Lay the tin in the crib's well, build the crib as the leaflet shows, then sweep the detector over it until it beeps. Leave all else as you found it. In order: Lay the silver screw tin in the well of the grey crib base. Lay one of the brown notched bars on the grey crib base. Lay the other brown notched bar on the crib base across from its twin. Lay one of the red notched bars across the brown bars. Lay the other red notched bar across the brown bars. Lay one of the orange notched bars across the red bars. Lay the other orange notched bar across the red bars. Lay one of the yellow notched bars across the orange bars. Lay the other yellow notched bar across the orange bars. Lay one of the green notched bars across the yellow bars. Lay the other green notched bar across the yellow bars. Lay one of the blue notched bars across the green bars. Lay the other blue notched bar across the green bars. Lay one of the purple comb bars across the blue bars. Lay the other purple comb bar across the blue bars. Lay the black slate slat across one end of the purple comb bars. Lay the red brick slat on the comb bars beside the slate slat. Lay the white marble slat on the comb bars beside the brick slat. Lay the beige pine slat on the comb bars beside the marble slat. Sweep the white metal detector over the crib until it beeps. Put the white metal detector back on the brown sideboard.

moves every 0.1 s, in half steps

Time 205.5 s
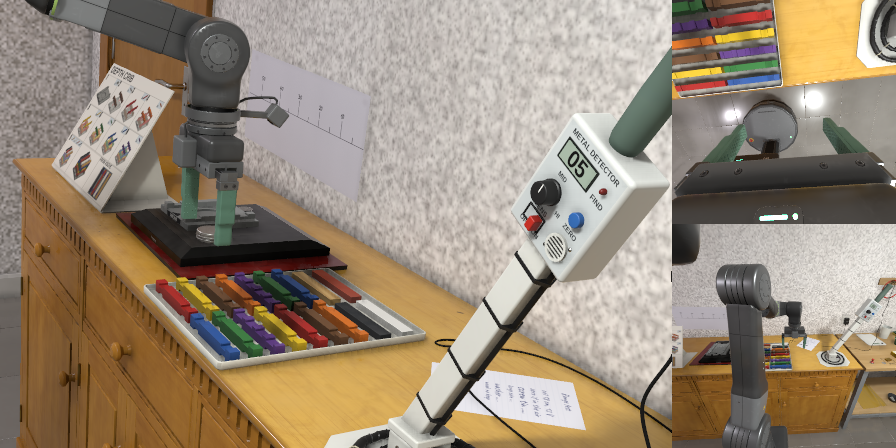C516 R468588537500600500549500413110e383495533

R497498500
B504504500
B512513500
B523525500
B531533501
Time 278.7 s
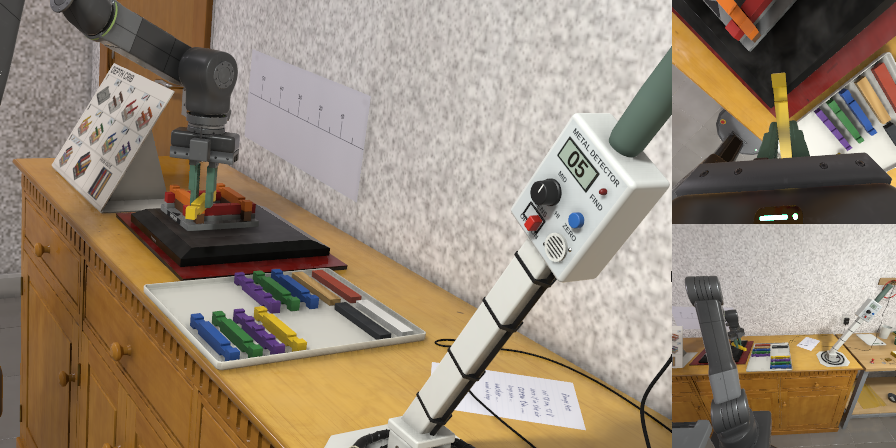C516 R453608641500600499599500484015e392502589

R483482611503552500500
R483486611502552501500
R482490612502552501500
R482494612503552500500
R483496611501554498500
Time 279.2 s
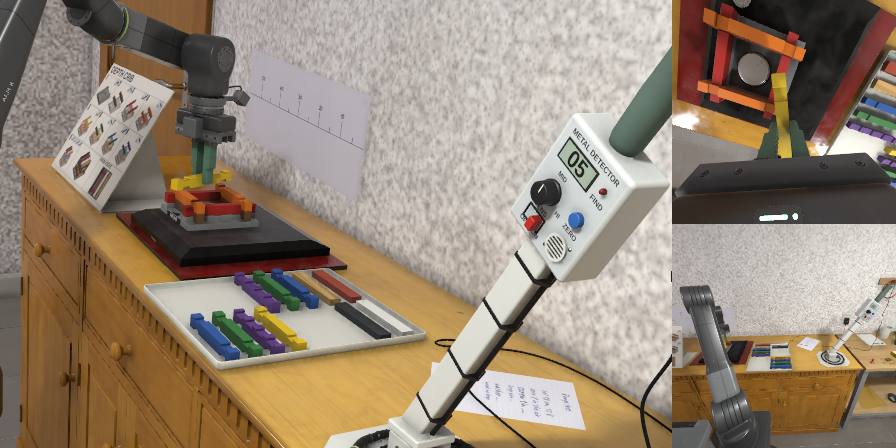C516 R448605673500600500579500439015e393510605

R482502609500554500500
R482506609502550501500
R484516606503540500500
R486524597503528500500
R489528567503514500500
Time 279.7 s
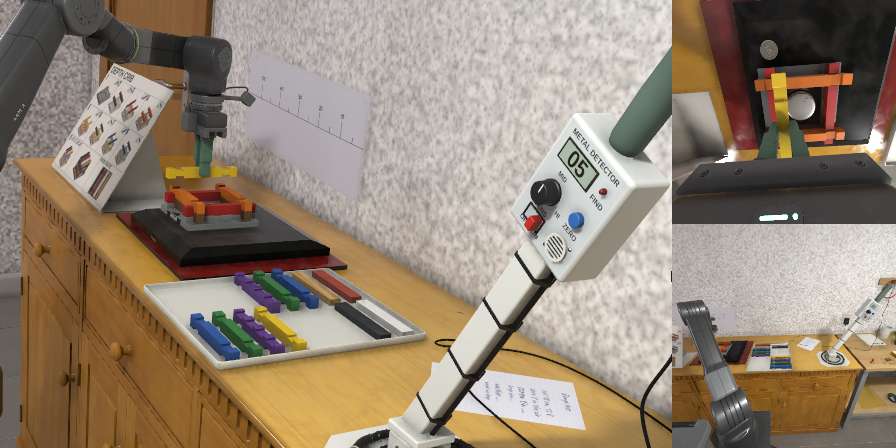C516 R444610702500600499551500414015e395526625

R494526531
R498514509
hold
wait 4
R499496494
hold
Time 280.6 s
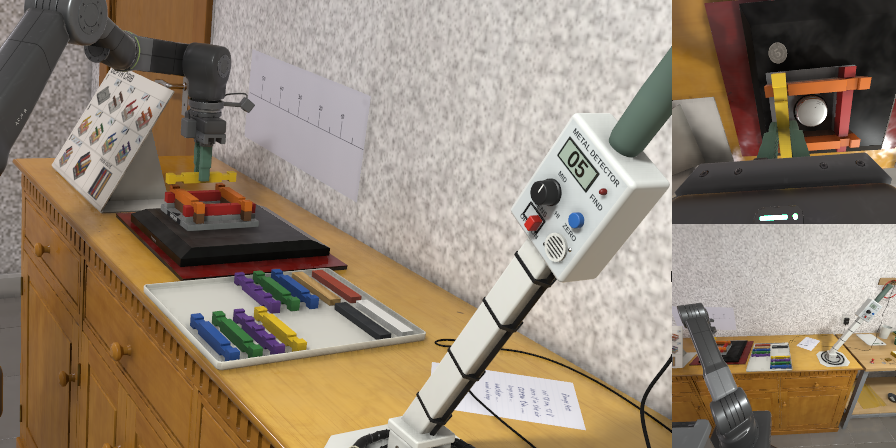C516 R444612704500600500551500414015e395530629

hold
hold
R500506497
R500512497
R500514497
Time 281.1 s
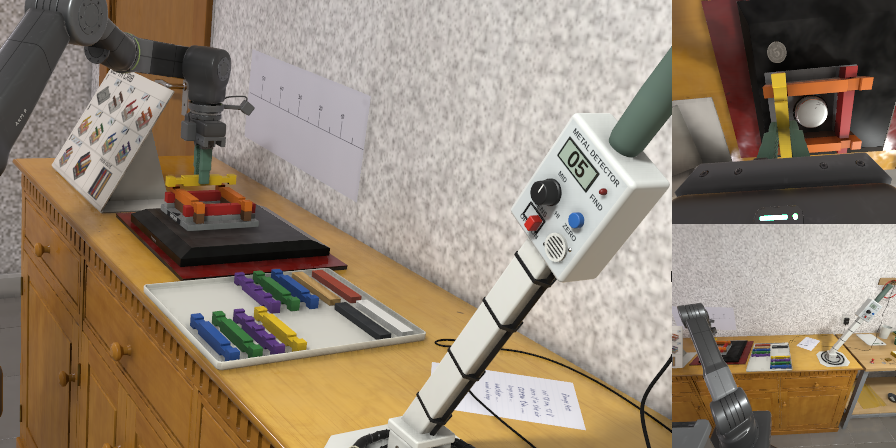C516 R444614704500600500551500414015e395530629

R500512497
R500510497
R500508497
R500506497
R500504497
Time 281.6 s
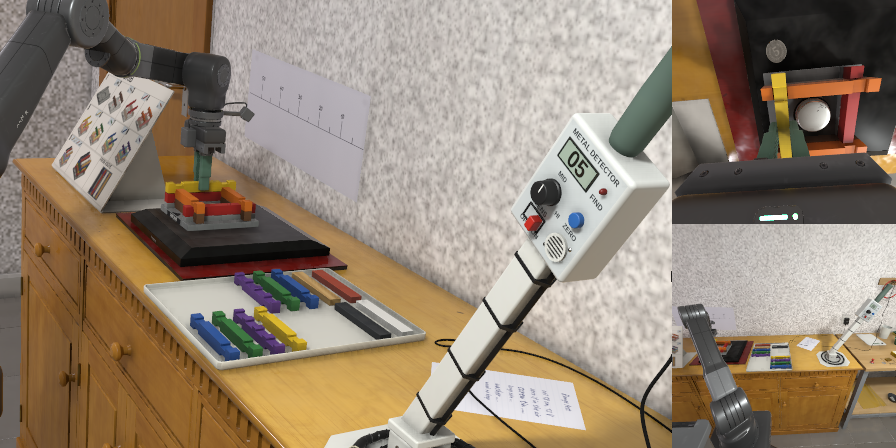C516 R444617704500600500551500414015e395531630

R500502497
hold
hold
R500498497
hold
hold
hold
R500498497500500500511
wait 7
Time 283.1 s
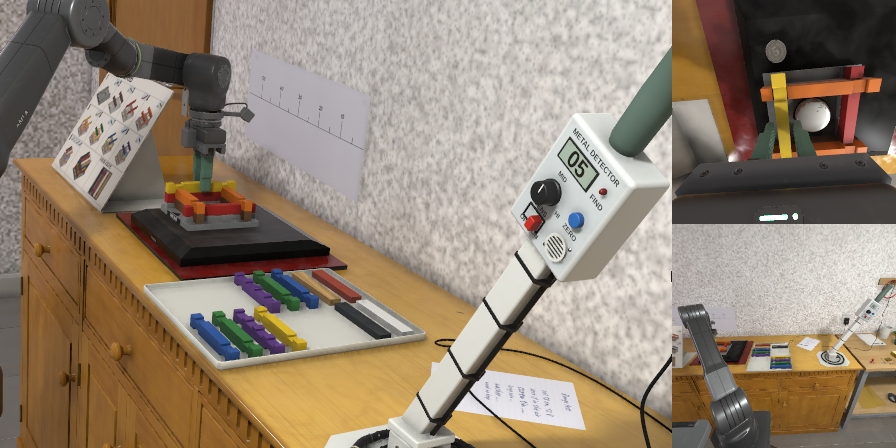C516 R444617704500600500551500414026e395531630

R500472497
R502448491
R514442455500494500500
R530452418500486500500
R542466389500474500500
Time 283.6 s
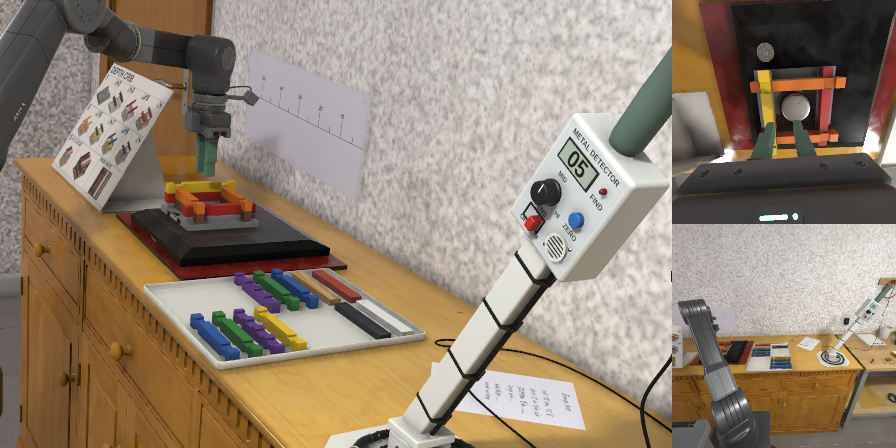C516 R448607695500600500555500417026e396523622

R545482378500462500500
R546490377498456499500
R546494377498454499500
R548496375500454500500
R548498375500454500500
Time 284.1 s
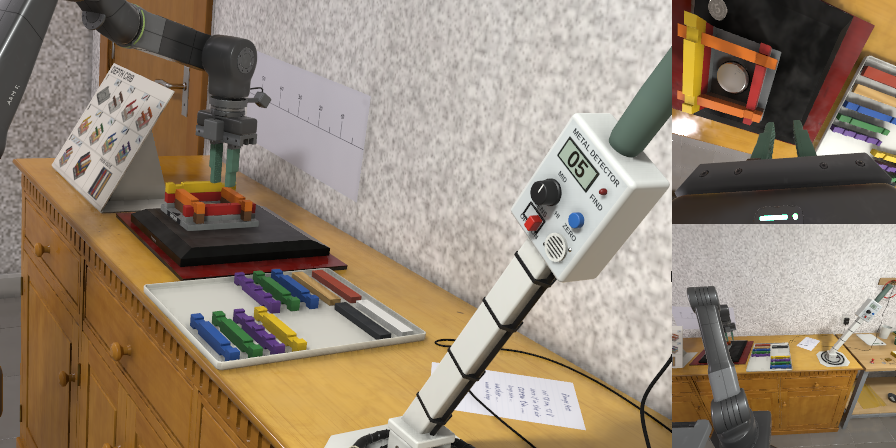C516 R461604662500600501584500445026e398510602

R548502375497454500500
R548504375497454500500
R548506375500454500500
R546508377500454500500
R546512377498454499500
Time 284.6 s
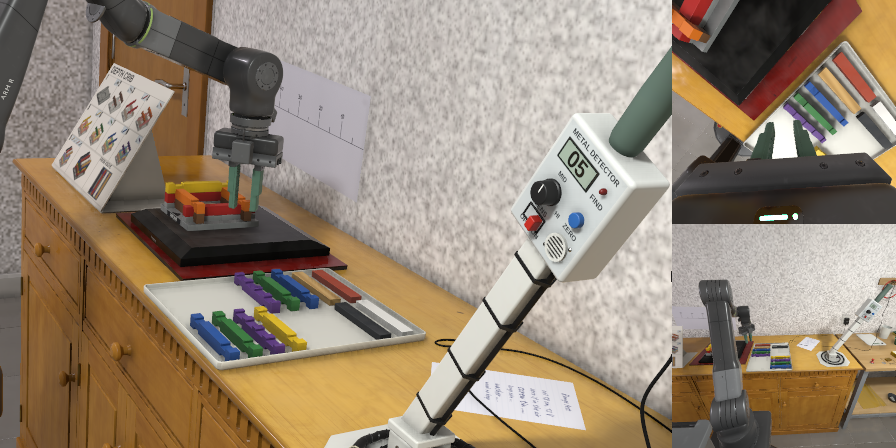C516 R472606631499600501598501481026e403505587

R548514378498454499500
R547520380498454499500
R547526380498454499500
R546532381498454499500
R543540384500456500500
